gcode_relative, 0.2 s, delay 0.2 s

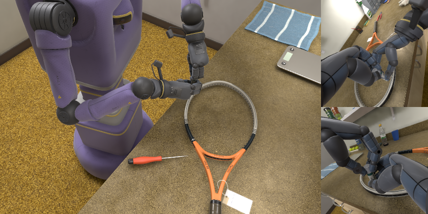R 517 -183 83, 26 85 -47, 96 -27 6, 8, tips 15 29 105, 26 52 106, 7 52 106. L 517 -180 120, 4 -4 -100, -55 83 -5, 2, tips 18 -29 105, 26 -47 106, 7 -47 106. Camera 606 -848 777, -19 59 -78, 95 30 0

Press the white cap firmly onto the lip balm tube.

T1 G91 G1 X0.0 Y0.0 Z0.0 A0.0 B0.0 C0.0 S0.0
T2 G91 G1 X0.2 Y-0.9 Z5.6 A0.0 B0.0 C0.0 S0.0
